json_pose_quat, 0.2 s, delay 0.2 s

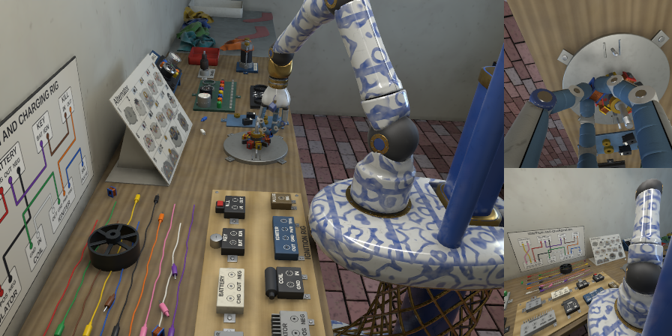R 304 -383 113, 2 0 -100, 76 -65 2, 9, tips 0 -4 145, 15 9 148, -15 8 148. Base. Camera 411 905 743, -3 -86 -52, -100 0 5
{"arm": {"position": [0.304, -0.383, 0.113], "rotation": [0.005, 0.908, 0.419, 0.010], "gripper": 0.009, "thumb": [0.000, -0.004, 0.145], "index": [0.015, 0.009, 0.148], "middle": [-0.015, 0.008, 0.148]}, "base": [0.000, 0.000, 0.000]}

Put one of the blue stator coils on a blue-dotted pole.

{"arm": {"position": [0.294, -0.404, 0.113], "rotation": [0.009, 0.905, 0.425, 0.008], "gripper": 0.000, "thumb": [0.000, -0.002, 0.144], "index": [0.001, 0.007, 0.142], "middle": [-0.002, 0.006, 0.143]}}
